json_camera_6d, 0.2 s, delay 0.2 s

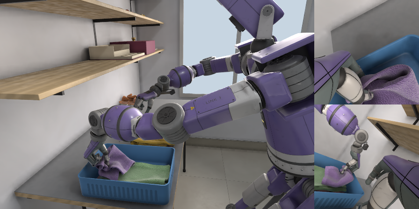R -81 52 1002, -30 95 -3, -64 -23 -74, 28, tips 15 17 124, 15 76 125, 6 44 74, -10 40 66. L -217 246 832, 40 85 35, 91 -35 -20, 1, tips 13 -34 124, 16 -56 125, 7 -44 65, -10 -42 58. Base. Camera 569, -3 -95 -32
{"right": {"position": [-0.081, 0.052, 1.002], "rotation": [0.710, 0.204, -0.674, -0.636, -0.228, -0.738], "gripper": 0.028, "thumb": [0.015, 0.017, 0.124], "index": [0.015, 0.076, 0.125], "middle": [0.006, 0.044, 0.074], "ring": [-0.010, 0.040, 0.066]}, "left": {"position": [-0.217, 0.246, 0.832], "rotation": [0.047, -0.398, 0.916, 0.914, -0.353, -0.200], "gripper": 0.001, "thumb": [0.013, -0.034, 0.124], "index": [0.016, -0.056, 0.125], "middle": [0.007, -0.044, 0.065], "ring": [-0.010, -0.042, 0.058]}, "base": [0.000, 0.000, 0.000]}

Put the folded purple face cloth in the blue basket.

{"right": {"position": [-0.081, 0.051, 1.002], "rotation": [0.710, 0.204, -0.674, -0.636, -0.228, -0.738], "gripper": 0.028, "thumb": [0.015, 0.018, 0.124], "index": [0.015, 0.076, 0.125], "middle": [0.006, 0.044, 0.074], "ring": [-0.010, 0.040, 0.066]}, "left": {"position": [-0.217, 0.247, 0.832], "rotation": [0.048, -0.402, 0.914, 0.918, -0.342, -0.199], "gripper": 0.013, "thumb": [0.016, -0.025, 0.124], "index": [0.014, -0.069, 0.125], "middle": [0.007, -0.044, 0.071], "ring": [-0.010, -0.040, 0.066]}, "base": [0.000, 0.000, 0.000]}
